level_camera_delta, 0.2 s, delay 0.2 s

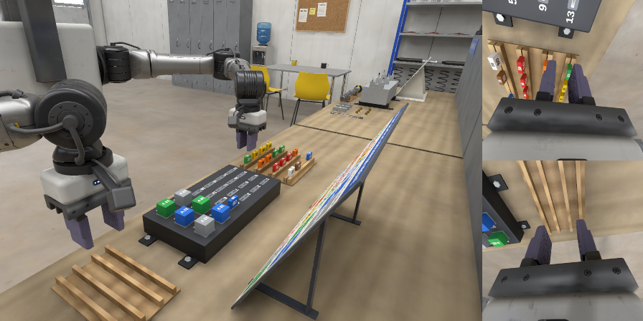R -201 274 357, 0 100 0, -55 0 -84, 40. L 26 309 809, 1 100 -1, -84 1 54, 22. Base. Camera 409, 1 41 91, 100 -3 0

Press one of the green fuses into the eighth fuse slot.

R500500500500500500500 L506529547501500501500 B500500500
